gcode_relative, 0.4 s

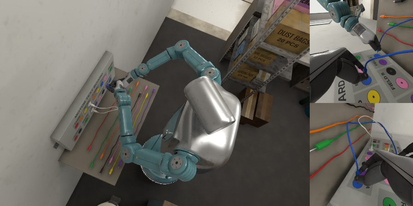R 569 -196 81, 79 0 -61, 0 100 0, 1, tips 15 36 125, 16 58 126, 7 45 65. L 569 -97 190, 79 0 -61, 0 100 0, 1, tips 15 -35 124, 16 -58 126, 7 -45 65. Base. Camera 224 421 1346, 3 -42 -91, -92 -37 14

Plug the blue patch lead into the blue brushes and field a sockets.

T1 G91 G1 X12.2 Y0.8 Z0.2 A0.2 B1.5 C1.6 S0.0
T2 G91 G1 X12.3 Y-1.0 Z-3.9 A0.2 B2.0 C0.6 S0.0
